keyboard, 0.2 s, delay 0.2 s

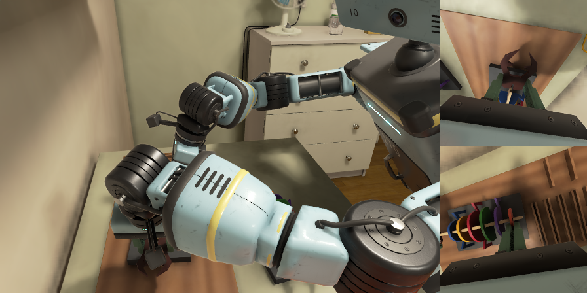R -107 444 618, -34 94 -3, -7 0 100, 4. L -114 451 430, -3 95 31, -100 -1 -7, 43. Base. Camera 519, 0 49 87, 100 -1 0

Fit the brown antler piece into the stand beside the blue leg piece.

R> d1 s6 x4 L> a1 w6 x11
